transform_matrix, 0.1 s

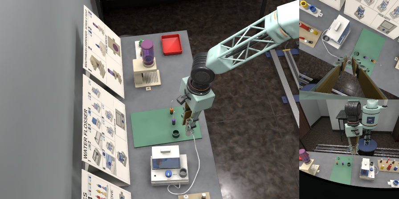R 968 -201 167, 15 2 -99, 32 -95 3, 22. Camera 1123 667 1546, 0 -59 -81, -99 9 -6
matrix: 0.935 0.320 0.152 0.968 0.320 -0.947 0.023 -0.201 0.151 0.027 -0.988 0.167; gripper: 0.022

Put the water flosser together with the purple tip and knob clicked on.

matrix: 0.802 0.589 0.100 0.942 0.585 -0.808 0.074 -0.166 0.124 -0.001 -0.992 0.174; gripper: 0.000
